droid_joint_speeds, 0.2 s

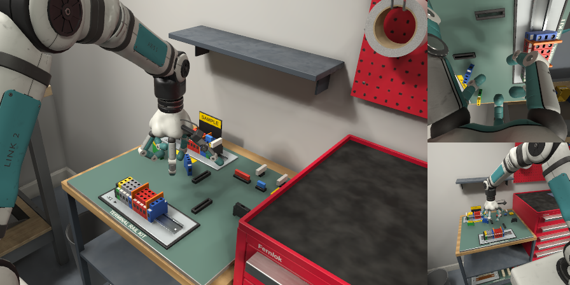R joints -16 30 93 0 58 -100, 607 161 107, -1 0 -100, -44 90 0, 102, tips 0 -123 124, 35 -11 146, 16 22 108, -16 22 108, -34 -11 147. Torso joints 594. Base. Camera 4 -411 650, 70 51 -50, 61 -80 3

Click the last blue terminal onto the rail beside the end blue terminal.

[-0.05, 0.65, -0.99, -0.01, 0.34, -1.06, 0.36, 0.000, 0.000, 0.000, 0.000, 0.000, 0.000, 0.000, 0.000, 0.000, 0.000, 0.000, 0.000, 0.000, 0.000, 0.000, 0.000, 0.000, 0.000, 0.00]
